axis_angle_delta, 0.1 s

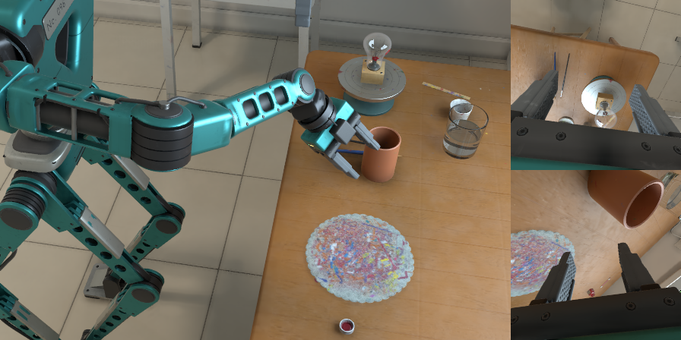R 640 -28 119, 64 7 -77, 47 75 46, 57. L 497 224 270, 0 0 -100, 0 100 0, 94. Camera 598 -942 1039, -12 67 -73, 99 17 0

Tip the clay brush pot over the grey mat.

right position: -0.1 0.1 0.1; rotation: -0.60 -0.04 0.80 0.9
